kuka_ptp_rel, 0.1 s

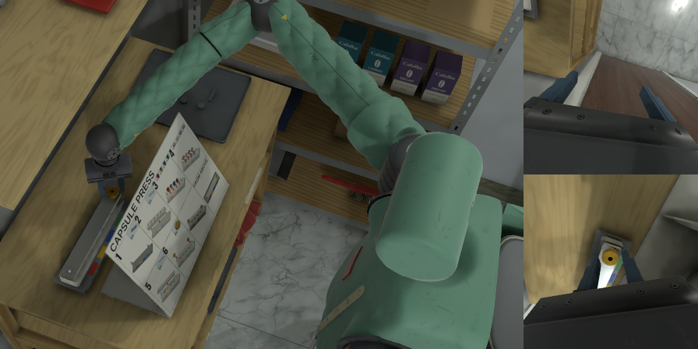R joints 90 46 -116 100 -95 64 116, 773 -257 93, 0 1 -100, -87 -49 0, 38. L joints 68 38 -68 86 -108 96 -137, 888 232 208, 0 0 -100, 0 100 0, 110. Torso joints 768. Base. Camera 287 568 1635, 7 -54 -84, -96 -27 10

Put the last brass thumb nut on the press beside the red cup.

R: PTP_REL {A1 0.26, A2 1.17, A3 -0.04, A4 -0.21, A5 0.05, A6 0.45, A7 -5.06}
